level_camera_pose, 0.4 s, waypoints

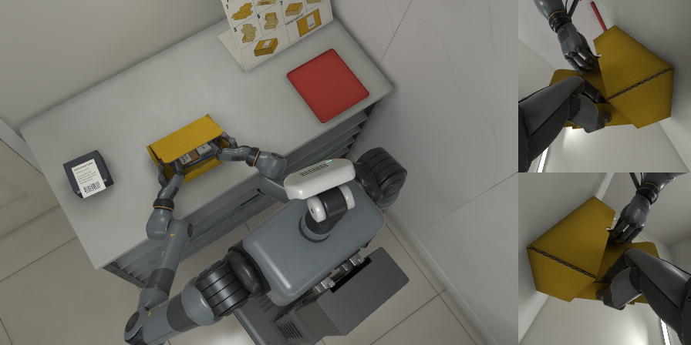R -89 1453 639, -51 8 85, -85 -14 -50, 0, tips 17 31 123, 23 44 123, 6 46 124, -14 62 120. L -256 1456 540, -51 8 86, -84 14 -52, 0, tips 17 -41 122, 24 -55 124, 6 -55 123, -14 -57 119. Base. Camera 1572, 3 94 33, 100 -4 0
R478863410449508585415486450000t500500500i500500500m500500500r500500500 L436864385449508586416514448000t500500500i500500500m500500500r500500500 B500500500

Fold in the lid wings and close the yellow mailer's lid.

R477864410449508585414486450003t500497500i500503501m500503500r500504500 L436864385449509586415514448000t503479490i499513494m500505497
